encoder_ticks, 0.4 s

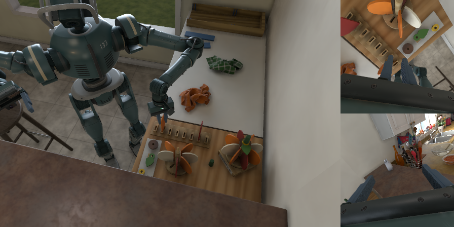R joints 50 127 -24 143 50 -25 -91, 399 -333 1367, 99 8 -9, 6 -99 -15, 110. L joints 84 47 -86 114 -101 87 56, 437 166 1018, 13 -3 -99, -20 -98 0, 20. Torso joints 470. Base. Camera 1001 -129 1967, -50 30 -81, 52 85 0
2618,3494,1778,3671,2620,1760,1007,110,2999,2579,1068,3350,900,3035,2690,20,470,0,0,2048

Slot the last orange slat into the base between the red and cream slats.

2618,3494,1779,3672,2620,1760,1007,110,2995,2650,1072,3414,947,3041,2487,20,470,0,0,2048
